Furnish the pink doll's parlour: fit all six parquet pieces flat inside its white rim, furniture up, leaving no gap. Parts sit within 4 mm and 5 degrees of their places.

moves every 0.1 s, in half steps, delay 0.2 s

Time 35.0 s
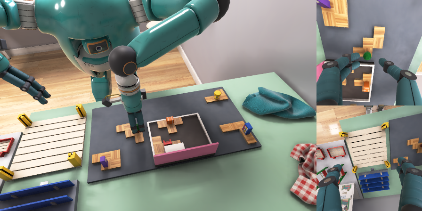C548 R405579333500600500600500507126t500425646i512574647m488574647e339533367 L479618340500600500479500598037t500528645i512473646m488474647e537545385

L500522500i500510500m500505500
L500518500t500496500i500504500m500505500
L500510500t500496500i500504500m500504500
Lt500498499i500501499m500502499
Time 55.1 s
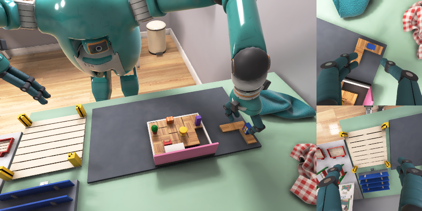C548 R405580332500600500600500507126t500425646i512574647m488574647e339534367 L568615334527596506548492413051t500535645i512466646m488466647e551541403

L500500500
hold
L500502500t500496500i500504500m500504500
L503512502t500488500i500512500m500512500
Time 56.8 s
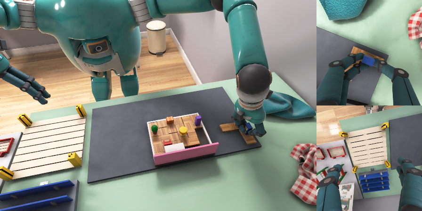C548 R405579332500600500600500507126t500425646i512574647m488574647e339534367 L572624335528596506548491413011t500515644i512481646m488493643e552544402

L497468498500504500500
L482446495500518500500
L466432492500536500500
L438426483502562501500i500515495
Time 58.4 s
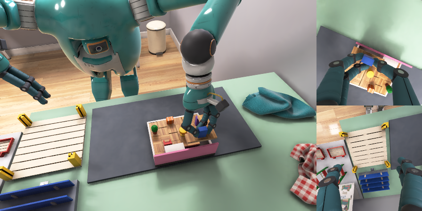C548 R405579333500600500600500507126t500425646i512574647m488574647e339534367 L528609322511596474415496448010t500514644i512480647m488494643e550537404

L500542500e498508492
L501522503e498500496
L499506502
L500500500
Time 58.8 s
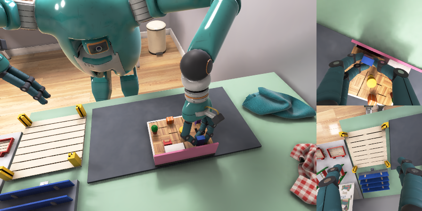C548 R405580332500600500600500507126t500425646i512574647m488574647e339534367 L528618322511596474415496448010t500514644i512480647m488494643e550539402

hold
hold
L498500496498498499500t500491497i500516494
L496500491497498501500
L496502491497498501500
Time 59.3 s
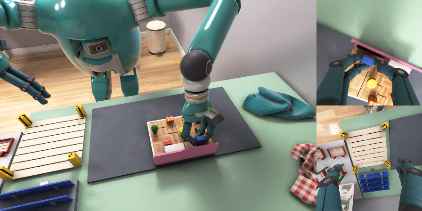C548 R405579332500600500600500507126t500425646i512574647m488574647e339534367 L528618321511596474415496448010t500514644i512480647m488494643e550539402

L497502494
L499506497498498499500
L501508498
L500512500
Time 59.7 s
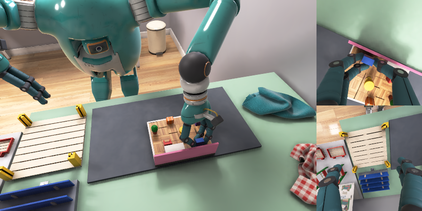C548 R405579332500600500600500507126t500425646i512574647m488574647e339534367 L527618320511596473415495447010t500515644i512481647m488494643e550540401

L500512500
L500512500
L500510500
hold
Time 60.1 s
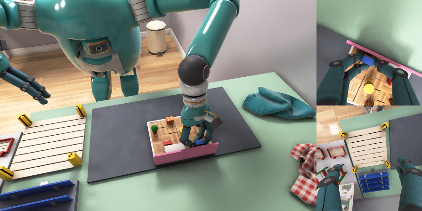C548 R405579332500600500600500507126t500425646i512574647m488574647e339534367 L527621320512595472416495446010t500515644i512481647m488494643e549541401

hold
L500500500t500492497i500515495m500501500
L500498500t500496499i500507498
Lt500501500i500499500m500499500
Lt500502500i500498500m500497500
L500496500t500503500i500497500m500496501
L499492502t500504500i500497500m500495501
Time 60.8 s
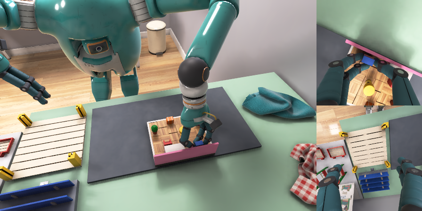C548 R405579333500600500600500507126t500425646i512574647m488574647e339534367 L527621320512595472416495446013t500516645i512479647m488493643e549541401

L500482509502500501500t500510500i500491500m500486502
L503468515505500503500t500513501i500490500m500481503
L507440532513500505500t500511500i500494499m500483502
L513414546523502508500m500489501
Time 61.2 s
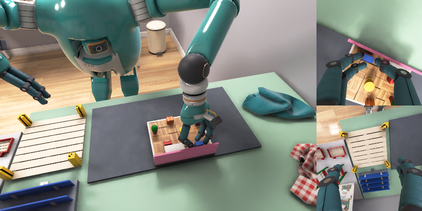C548 R405580332500600500600500507126t500425646i512574647m488574647e339534367 L527617321511596474416495446032t500526645i512471647m488481645e550540403

L517404556528502511500t500503500m500494501
L518408557528502511500e502472524
L515424546525502509500e498476515
L511444534519500506500i500500501
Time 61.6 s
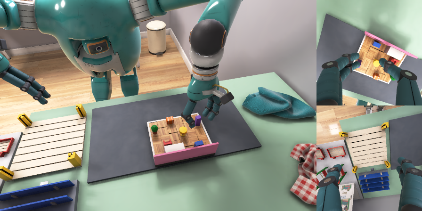C548 R405579333500600500600500507126t500425646i512574647m488574647e339534367 L531598333503600491416498447045t500532645i512469646m488470647e552535409

L506474517
L501492505504500500500
hold
L500500500
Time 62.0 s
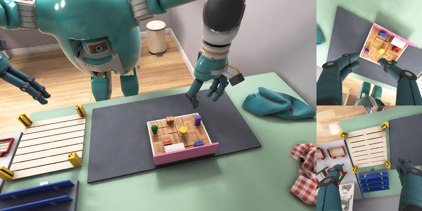C548 R405580332500600500600500507126t500425646i512574647m488574647e339534367 L532591338500600500416500446046t500532645i512469647m488469647e552533410

hold
hold
hold
hold
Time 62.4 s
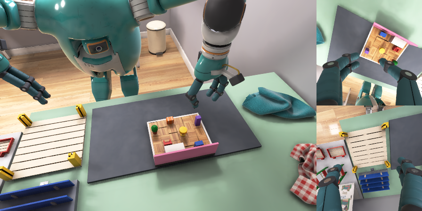C548 R405579333500600500600500507126t500425646i512574647m488574647e339534367 L532591338500600500416500446046t500532645i512469647m488469647e552533410

hold
hold
hold
hold
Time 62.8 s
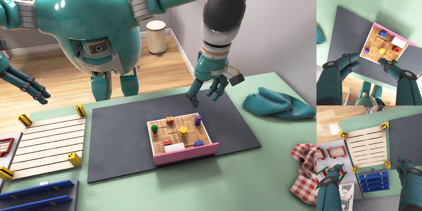C548 R405579333500600500600500507126t500425646i512574647m488574647e339534367 L532591338500600500416500446046t500532645i512469647m488469647e552533410

done
